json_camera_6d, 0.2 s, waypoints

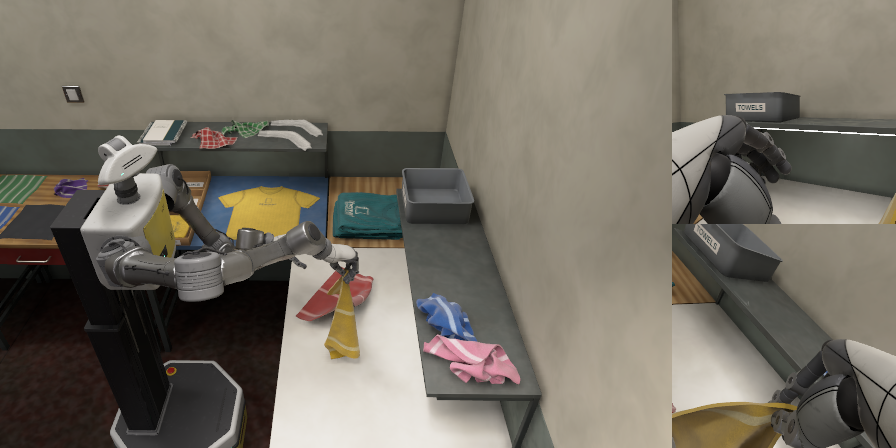R 26 157 1584, 8 78 63, 94 -27 22, 0, tips 19 54 131, 28 65 138, 3 49 134, -11 49 131. L -89 119 1831, 70 70 15, -68 71 -16, 60, tips 12 -13 134, 25 -89 135, 6 -89 135, -11 -89 131. Base. Camera 1485, 0 -80 -61
{"right": {"position": [0.026, 0.157, 1.584], "rotation": [-0.341, -0.568, 0.749, 0.937, -0.274, 0.218], "gripper": 0.000, "thumb": [0.019, 0.054, 0.131], "index": [0.028, 0.065, 0.138], "middle": [0.003, 0.049, 0.134], "ring": [-0.011, 0.049, 0.131]}, "left": {"position": [-0.089, 0.119, 1.831], "rotation": [0.224, -0.009, -0.975, -0.683, 0.712, -0.164], "gripper": 0.060, "thumb": [0.012, -0.013, 0.134], "index": [0.025, -0.089, 0.135], "middle": [0.006, -0.089, 0.135], "ring": [-0.011, -0.089, 0.131]}, "base": [0.000, 0.000, 0.000]}

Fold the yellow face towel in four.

{"right": {"position": [0.026, 0.157, 1.584], "rotation": [-0.341, -0.567, 0.750, 0.937, -0.275, 0.218], "gripper": 0.000, "thumb": [0.021, 0.074, 0.120], "index": [0.020, 0.034, 0.126], "middle": [0.006, 0.042, 0.130], "ring": [-0.011, 0.051, 0.132]}, "left": {"position": [-0.089, 0.119, 1.831], "rotation": [0.224, -0.008, -0.975, -0.683, 0.712, -0.163], "gripper": 0.060, "thumb": [0.013, -0.013, 0.134], "index": [0.025, -0.088, 0.135], "middle": [0.006, -0.089, 0.135], "ring": [-0.011, -0.089, 0.131]}, "base": [0.000, 0.000, 0.000]}
